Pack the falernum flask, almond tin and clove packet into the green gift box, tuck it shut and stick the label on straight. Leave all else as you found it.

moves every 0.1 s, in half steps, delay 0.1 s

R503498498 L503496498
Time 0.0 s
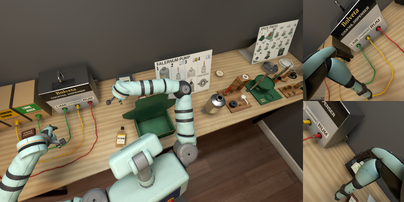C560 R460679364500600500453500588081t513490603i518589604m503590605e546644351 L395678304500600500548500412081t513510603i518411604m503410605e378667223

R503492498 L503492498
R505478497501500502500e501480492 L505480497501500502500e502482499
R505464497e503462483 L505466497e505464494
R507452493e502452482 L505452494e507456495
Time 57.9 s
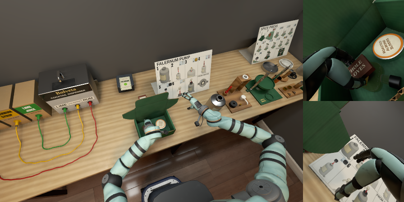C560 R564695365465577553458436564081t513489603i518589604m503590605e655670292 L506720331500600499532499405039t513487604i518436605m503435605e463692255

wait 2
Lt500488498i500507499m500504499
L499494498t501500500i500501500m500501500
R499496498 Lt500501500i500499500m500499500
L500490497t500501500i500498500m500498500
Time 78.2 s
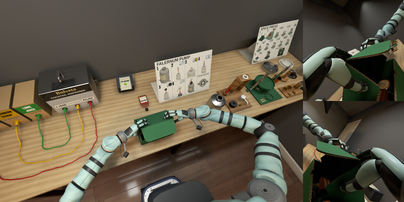C560 R535693333427567487432428515058t512504605i518574606m503575605e644662303 L498693320565567536457572445065t512499605i518423606m503420606e427673228

R500498497506498488500i500499500 L491482497496504515500t501505499
R502494499503498491500 L493482497495504511500
R500496497499498496500 Li500499500
Rt501501500 Lt500499500
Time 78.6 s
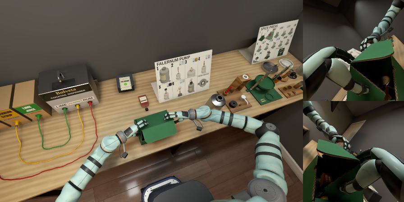C560 R536694333430571490428431510060t512503604i518575606m503576605e644659303 L497692319560572536450568446071t513503604i518419605m503419606e425667229

hold
R500496497500500497500 L498492497498502504500
R499492498502498486500 L493480493496504515500
R497488500504496478500 L492466489494506526500
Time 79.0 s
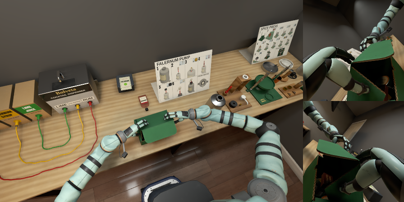C560 R536694333431572490427432510061t512502604i517575605m503576605e644658304 L497691319559573534449567446070t513502604i518419605m503419606e425665230

R499486498505494472500 L506462477497510531500
R500486500507494471500 L520464469501512533500
R502484499507496471500 L527466469503512532500
R502484499507496471500t500497500i500505500m500503500 L534470472503514532500
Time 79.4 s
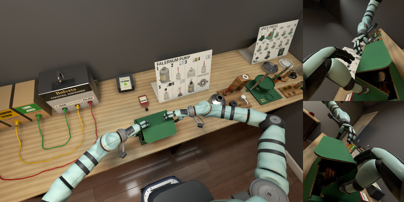C560 R536692333446584490416447504060t513503604i517574606m503576605e640644307 L498685315544585530432553449070t513502604i518419605m503419605e423645232

R500486500507496471500t500495500i500508500m500504500 L540480477503514532500
R500486500505494469500i501509499m500504500 L545486484504514534500
R500484500505494469500 L550492487504514534500
R499484498507496471500 L552500488503514532500
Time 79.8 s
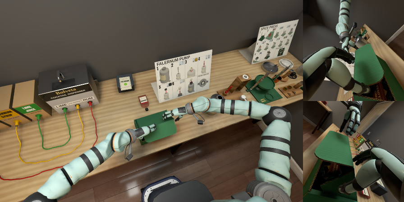C560 R537690333466594493406466499068t513499604i517581605m503580605e632627309 L506681310525592529416535459070t513502604i518419605m503419605e429624238

R499486498507496471500 L556504490503514532500
R497486500507494471500 L556506490504512534500
R496486498507494471500i500499500 L555508491504512534500
R498486497506496474500i500498501 L549508493503512529500
